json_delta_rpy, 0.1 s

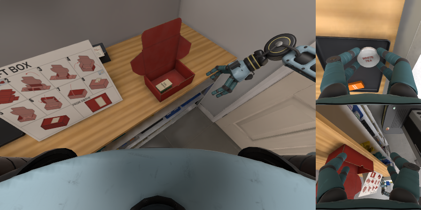R 431 -268 959, 0 57 -82, -100 0 0, 96, tips 19 -56 131, 19 56 131, -19 56 131, -19 -56 131. L 161 790 903, 0 -1 -100, -58 82 -1, 35, tips 19 25 130, 19 -25 131, -19 -27 131, -19 27 131. Base. Head 0 63. Camera 115 1 1358, 46 0 -89, -1 -100 0

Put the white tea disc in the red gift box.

{"left": {"grip": 0.18}}
